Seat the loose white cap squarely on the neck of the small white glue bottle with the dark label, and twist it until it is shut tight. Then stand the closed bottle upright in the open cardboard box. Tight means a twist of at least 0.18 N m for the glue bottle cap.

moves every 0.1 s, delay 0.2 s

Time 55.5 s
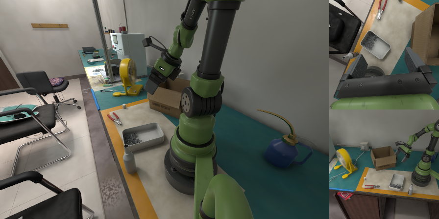C532 R489549365454585526539493592094

hold
R499501501501497499500
R496502504503493497497
R492504509508483492500
R487507514513472488496
R482509519518459483500
R477512523522450479496
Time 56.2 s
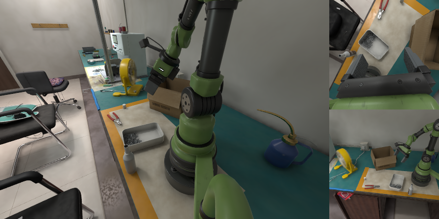C532 R487550367456586525524484596087

R474513526524444477500
R473513528525441477497
R473513529524439477500
R473513530524439477497
R473513530523438476500
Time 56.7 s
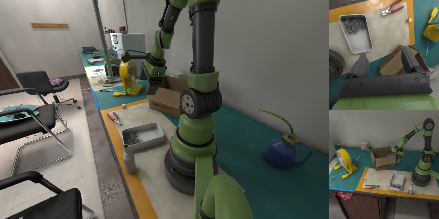C532 R477555377465591523445461574080

R473513530523438476496
R472513530522438476500
R472513530521438476496
R472513530521437476500
R473513530520437475497
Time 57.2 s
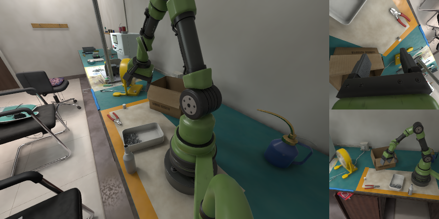C532 R466560389476593526403478491069

R473513530520437475500
R473513530519438474497
R473512531519438474500
R473512531519438473496
R473514530519438472500
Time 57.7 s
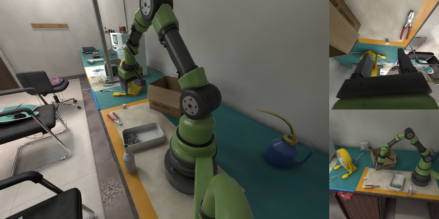C532 R454566402483593534446520418063

R475517528519439472497
R477521526519439471500
R479526524519439470497
R481530522519440469500
R483532520519440468496
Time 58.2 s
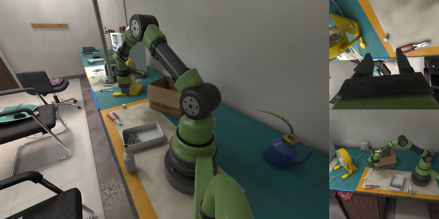C532 R444573413486588544537546420053

R483533519519441468500
R484534518519442467500
R484533517519445468500
R486530516518450470497
R489524513515459476500
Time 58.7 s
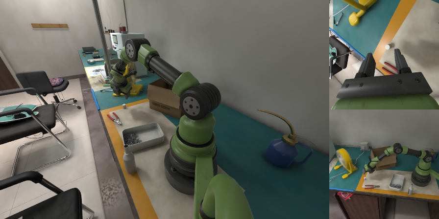C532 R437587420484582555596526489049

R492518510511471482500
R495511507507482489500
hold
R499502502502496498500
hold
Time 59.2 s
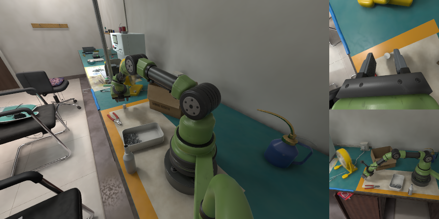C532 R434594424480578559595500531046

R500500500
hold
hold
R500504501
R500509503500500500494
R500519506
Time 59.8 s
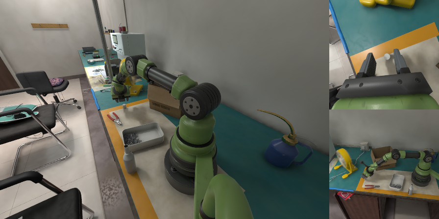C532 R434594424480578560595500532046

R500526508500500500490
R500529508
R500527506
R500520504
R500513502
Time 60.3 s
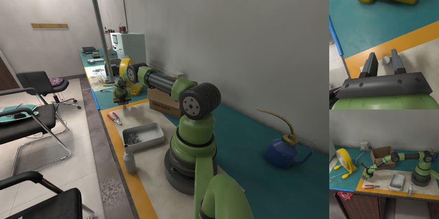C532 R434603427480578560595500532036

hold
R500503500500500500497
R500501500500500500497
hold
hold
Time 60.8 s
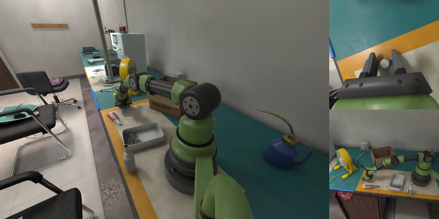C532 R434607427480578560595500532033

hold
hold
R500500500500500500480
hold
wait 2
R501498499500501500500
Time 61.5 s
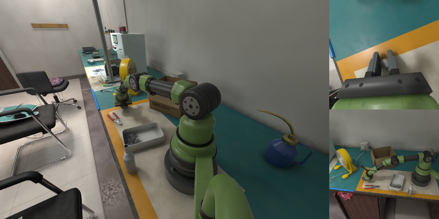C532 R434607427480578560595500532019

R501495497500501500490
R503488491501502500500
R505480484501503501500
R508474475502504501500
R510470466503504501500
R512469457504503501500
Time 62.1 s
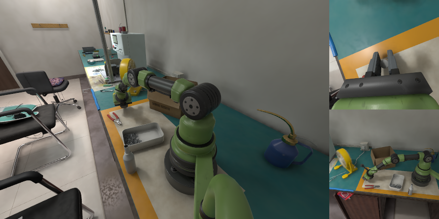C532 R435602423481577561596500529019

R513469448505502502500
R515469441505501502500
R515470437506501502500
R516470435506501502500
R516470435507501502500
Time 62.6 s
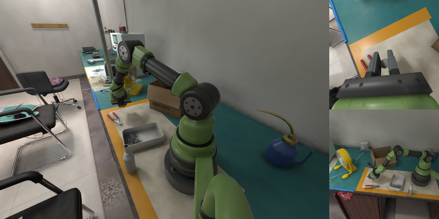C532 R440590405482573566596500526019

R517470435507501502500
R517470436507501502500
R517471436506501502500
R517472436506501502500
R518474436506501501500
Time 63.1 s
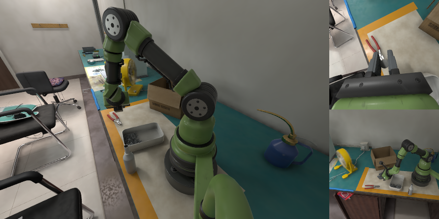C532 R447577376480565573597500526019

R520477435507502501500
R522482435506502501500
R524488434506502501500
R525493434505502501500
R526496433505502501500
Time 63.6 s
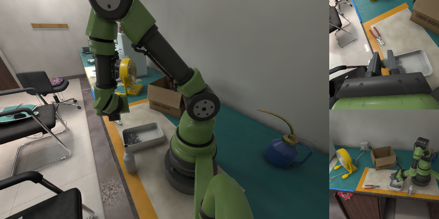C532 R453569352480558579597501525019

R527499435505502501500
R526503438505502500500
R525507444504502500500
R522511452
R518512462501502500500
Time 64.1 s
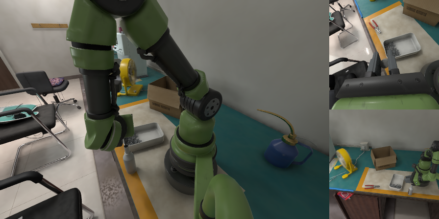C532 R463567326480552583597501523019

R513511473501502500500
R508508482
hold
hold
R501501498
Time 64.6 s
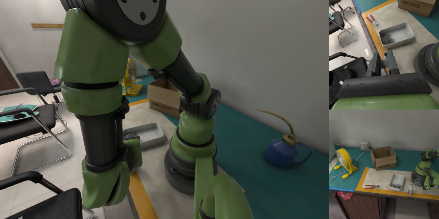C532 R469571313481550585598501522019

hold
hold
hold
hold
hold
hold
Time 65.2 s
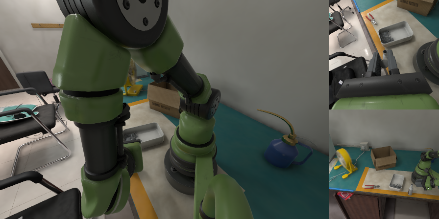C532 R469572312481550585598500521019

R499502505
R498503509
R497506515
R496507518
R496507518
R497506516500500499500
R497504513
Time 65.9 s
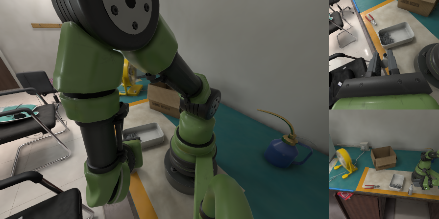C532 R468574317482550585598500521019

R498503510
R498503507495500499500
R499503505490500498500
R499504503484500497500
R500505502480500496500
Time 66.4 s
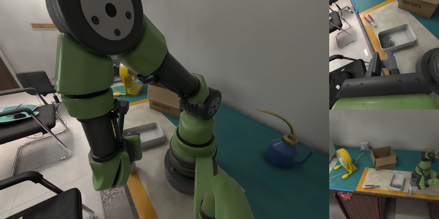C532 R467575322482552583598500521019

R500506502478500495500
R500506501478500495500
R500504501484500497500
hold
R500501500
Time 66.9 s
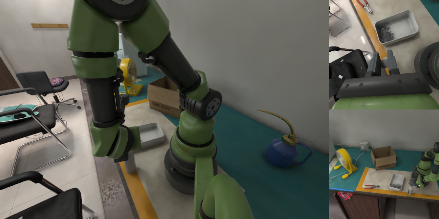C532 R467577323486574565598500521019

hold
hold
hold
R500502500
R500505500
R500508500500500499500
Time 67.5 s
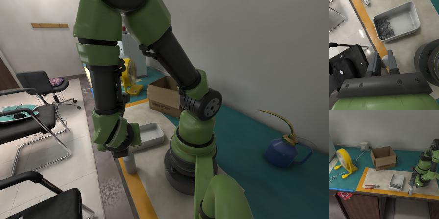C532 R467578323486577562598500521019

R500509500
R500509500
R500507500
R500505500
R500503500499500500513
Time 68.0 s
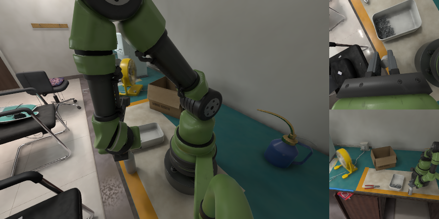C532 R467581323487578562598500521019

hold
hold
hold
hold
R500500499498500500500
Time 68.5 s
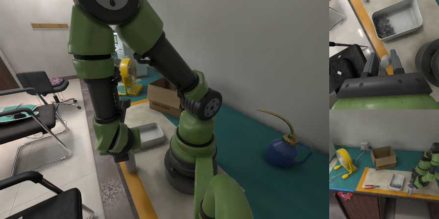C532 R467582323487578561598500521032

R500501499495500499500
R500502498490500497503
R501502498486500495500
R501502497482500494500
R501502497480501494500
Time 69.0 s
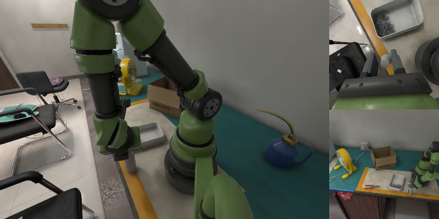C532 R467582322489583554598499521035

R501502496479501494500
R501502496479500495503
R501502496479500496500
R501502496479500496500
R500501496480500497500
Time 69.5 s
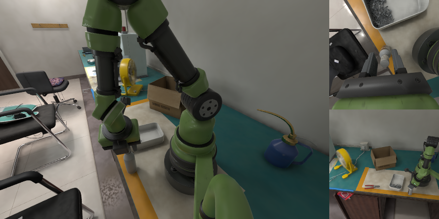C532 R468583321497596528598497521038

R500501496482500498500
R499500497485500499500
R499500497488500500503
R499500498492493500500
R499500499495482500500
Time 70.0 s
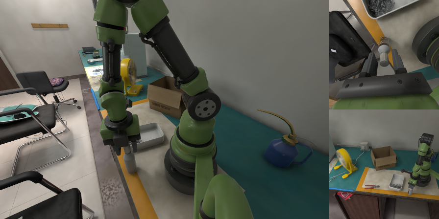C532 R468584319500600504598499521040

R500500500498468499500
R500500500499457499500
R500500500500450500500
R500500500500446500500
R500500500500449500500
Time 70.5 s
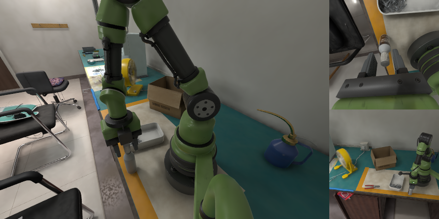C532 R468584319500600500580500560041

R501500500500454500500
R500500500500467500500
R500500500500480500500
hold
hold
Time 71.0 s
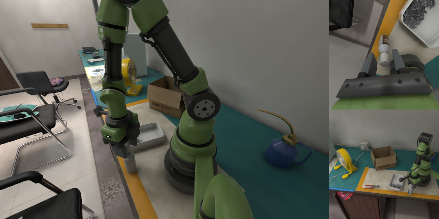C532 R468584319500600500535500594041

hold
hold
R501500500
R502500500500500500460
hold
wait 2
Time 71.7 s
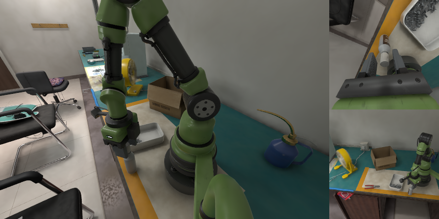C532 R468584319500600500532500595026

hold
R500502500
R500504500
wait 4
R500506500500508500500
R500507500500518500500
R500507500500532500500
R500507500500543500500
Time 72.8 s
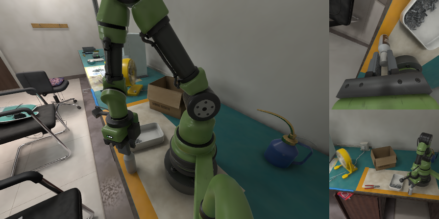C532 R468584319500600500539500592019

R500507500500555500500
R500507500500564500500
R500507500500570500500
R500507500500573500500
R500507500500574499500
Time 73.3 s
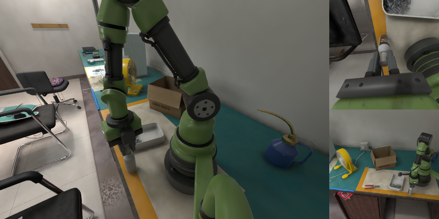C532 R468584319500600500591500541019

R500507500500574499500
R500507500500574499500
R500507500500574499500
R500507500500574499500
R500507500500574499500
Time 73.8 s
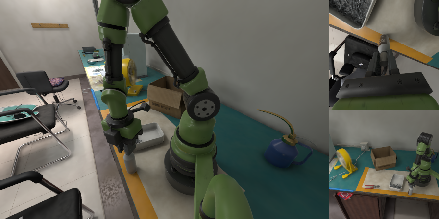C532 R468584319500600500583500444019

R500507499500574500500
R500507499500574500500
R500507499500573500500
R500507500500574499500
R500507500499574500500
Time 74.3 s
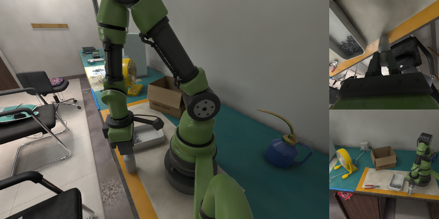C532 R468584319500600500495500400019

R500508500500574500500
R500508499500574500500
R500508499500574500500
R500509500499574500500
R500509500499573500500
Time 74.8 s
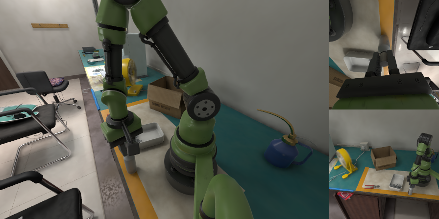C532 R468584319500600501412500453019

R500509500500571500500
R500510499500568500500
R500510499500562500500
R500511499500556500500
R500511500500549500500
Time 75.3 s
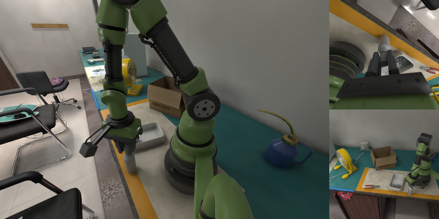C532 R468585319500600500415500552019

R500512500500544500500
R500512500500538500500
R500513500500533500500
R500500500500500500500
R500500500500494500500
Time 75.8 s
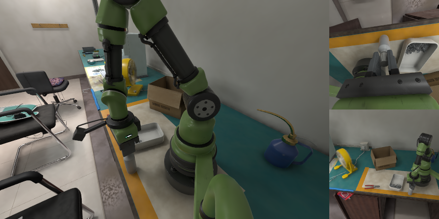C532 R468585319500600500451500587019

hold
hold
hold
hold
hold
hold
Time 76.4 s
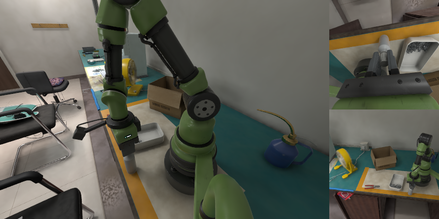C532 R468585319500600500446500584019

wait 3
R500504500500501500500
R500507500500503500500
R500509500500507499500
R500511500500511499500
R500511500500515500500
R500511500500517500500
R501511501500519500500
R501511501500519499500
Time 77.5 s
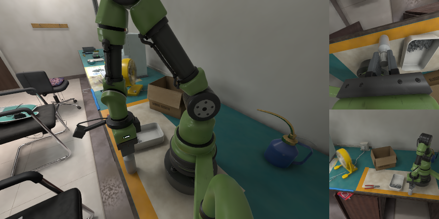C532 R468585319500600500456500590019

R501511500500515499500
R501511500
hold
hold
hold
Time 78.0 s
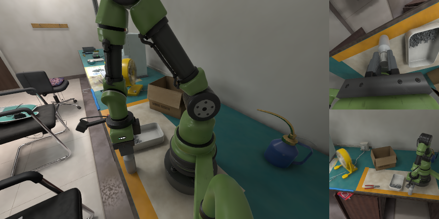C532 R468585319500600500473500596019

R501506502
R502500504500503500500
R503487508500504500500
R504473513501505499500
R505460520500506499500
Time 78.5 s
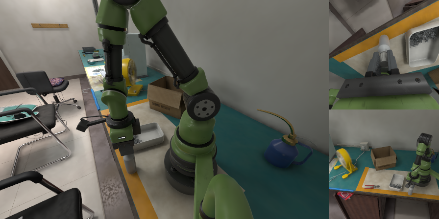C532 R468584320499600500475500597019

R506455529500509500500
R507457540500512500500
R508461549500514500500
R508465556501516500500
R509467560501517500500
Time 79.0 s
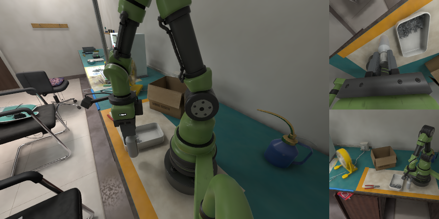C532 R471568332500600499489501599019

R509468563501517500500
R510469564501518500500
R510469564501518500500
R510470564501518500500
R509469564500517500500
